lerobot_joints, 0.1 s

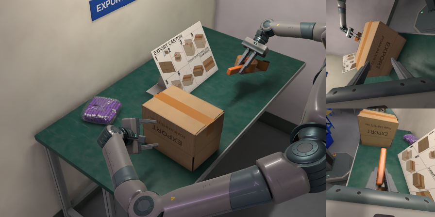R joints 15 81 -28 76 -44 73 -97, 509 -564 168, 27 72 -64, 95 -32 4, 22. L joints 65 38 -72 82 124 -64 -134, 636 62 198, -15 -83 -54, -40 55 -73, 80. Torso joints 743. Base. Camera 99 956 1204, 37 -67 -64, -88 -48 0
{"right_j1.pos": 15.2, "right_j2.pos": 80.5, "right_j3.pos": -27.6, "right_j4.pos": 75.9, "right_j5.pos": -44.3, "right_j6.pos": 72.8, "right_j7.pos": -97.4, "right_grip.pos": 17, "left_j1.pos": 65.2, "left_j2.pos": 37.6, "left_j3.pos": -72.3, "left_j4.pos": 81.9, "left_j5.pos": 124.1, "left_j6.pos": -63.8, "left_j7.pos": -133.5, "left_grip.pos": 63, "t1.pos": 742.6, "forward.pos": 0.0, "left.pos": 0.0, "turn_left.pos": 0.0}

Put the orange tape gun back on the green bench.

{"right_j1.pos": 21.6, "right_j2.pos": 74.9, "right_j3.pos": -31.5, "right_j4.pos": 66.9, "right_j5.pos": -58.1, "right_j6.pos": 74.2, "right_j7.pos": -95.1, "right_grip.pos": 0, "left_j1.pos": 62.1, "left_j2.pos": 35.4, "left_j3.pos": -70.6, "left_j4.pos": 76.5, "left_j5.pos": 126.5, "left_j6.pos": -67.1, "left_j7.pos": -148.0, "left_grip.pos": 63, "t1.pos": 743.4, "forward.pos": 0.0, "left.pos": 0.1, "turn_left.pos": 0.0}
